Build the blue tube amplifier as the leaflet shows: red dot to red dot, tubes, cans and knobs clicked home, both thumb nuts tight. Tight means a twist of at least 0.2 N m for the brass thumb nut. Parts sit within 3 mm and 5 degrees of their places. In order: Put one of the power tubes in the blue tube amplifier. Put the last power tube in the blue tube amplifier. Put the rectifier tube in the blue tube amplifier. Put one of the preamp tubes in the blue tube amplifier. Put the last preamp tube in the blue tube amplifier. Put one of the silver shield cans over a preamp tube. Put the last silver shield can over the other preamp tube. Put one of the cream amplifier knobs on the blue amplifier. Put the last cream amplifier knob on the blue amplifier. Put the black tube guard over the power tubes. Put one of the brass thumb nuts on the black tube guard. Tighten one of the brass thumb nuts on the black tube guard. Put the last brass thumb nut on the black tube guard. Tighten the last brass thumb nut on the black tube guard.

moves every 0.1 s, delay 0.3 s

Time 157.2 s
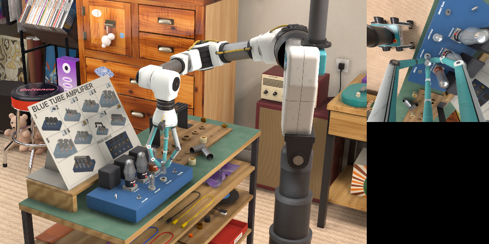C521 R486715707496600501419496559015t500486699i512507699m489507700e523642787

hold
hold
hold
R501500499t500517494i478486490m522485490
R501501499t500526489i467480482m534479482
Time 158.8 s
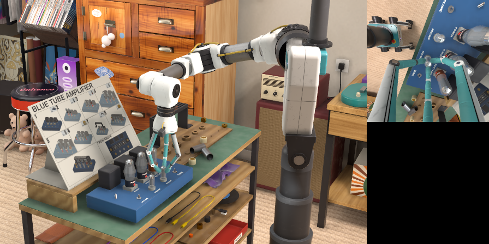C521 R486720707496600501419496559013t500488697i511508698m490508699e524645787

R501502500
R501499500
R501496499
hold
hold
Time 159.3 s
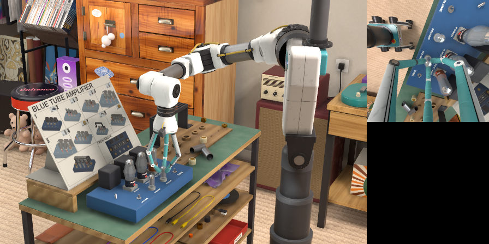C521 R486720707496600501419496559013t500488697i511508698m490508699e524645787

Rt500533485i459475475m543474473
Rt500532486i460476477m542474475
Rt500536483i455473472m546472470
R501497499t500540480i451471468m550470466
Rt500511495i479487490m523486488
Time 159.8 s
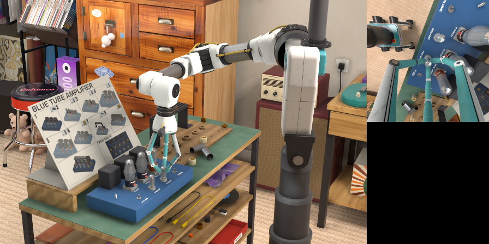C521 R486720707496600502419496559013t500488697i511508698m490507699e524644787

Rt500486499i513508499m487507499
Rt500488499i512507499m489506498
Rt500487499i511508498m490507498
Rt500483501i510506501m487508501
Rt500489502i504501502m494503502
Ri501499502m497501502
Rt500500502i498498501
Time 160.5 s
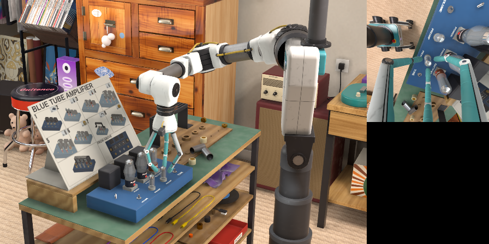C521 R486719707496600501419496559039t500473696i523515697m479513697e524644787

Rm501498501
hold
R501499499
hold
hold
R501488499500502500500
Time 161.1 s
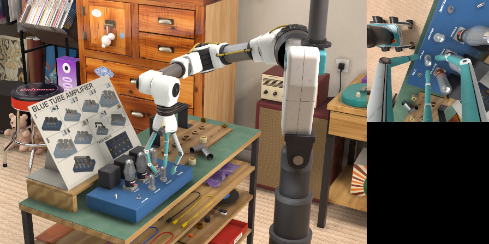C521 R486719707496600501419496559050t500464699i525515699m474514700e524644787

R502477499500506500500
R501465499499521500500
R502462500499537500500
R504465506498551500500
R507473514498558500500
R510483523498562500500
R513493530498563500500
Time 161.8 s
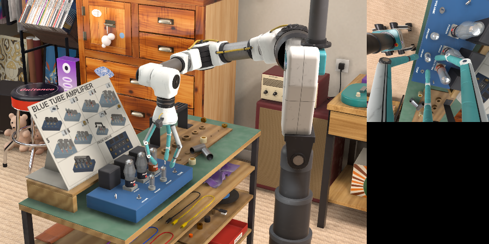C521 R487711707496600501431497573050t500464699i525515699m474514700e523641788

R515501537499564500500
R517506540499564500500
R517508542499564500500
R518510542499564500500
R518510543499564500500
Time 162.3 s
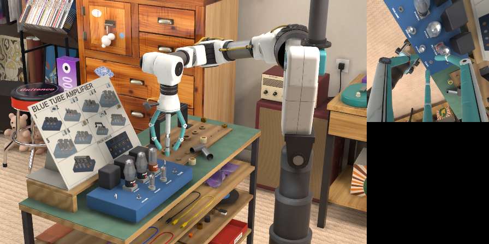C521 R491705718497600501516500599050t500464699i525515699m474514700e533642798

R518510543499564500500
R518510543499564500500
R518510543499564500500
R517510543499564500500
R517510543499563500500
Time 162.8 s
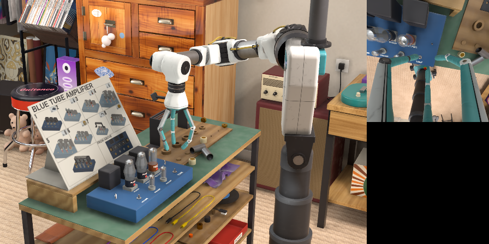C521 R497709735498600501586501551050t500464699i525515699m474514700e549643809

R517510543499563500500
R518509543499564500500
R518510543499564500500e546481518
R518509543500564500500e542479515
R518510543500564499500
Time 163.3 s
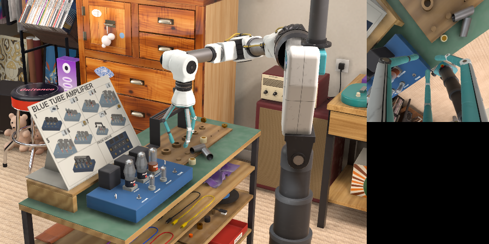C521 R504714753498600500594502466050t500464699i525515699m474514700e567640818

R517510543500564499500
R517510543499564500500
R517510543500564500500
R517509543500564500500
R517509543500563500500
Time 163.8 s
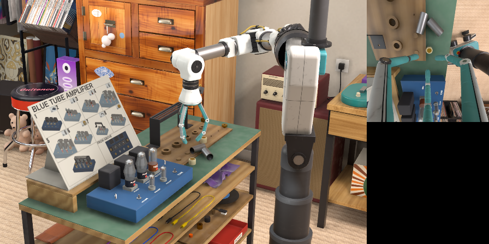C521 R510718769499600500542501409050t500464699i525515699m474514700e580634822

R517509542500561500500
R516510538500557500500
R512513527500544500500
R507516515500529500500
R503513505500515500500
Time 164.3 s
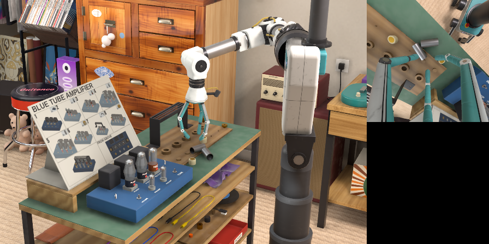C521 R517722788500600500450500413050t500464699i525515699m474514700e595624825

R501507501500507500500
hold
hold
R501499498
hold
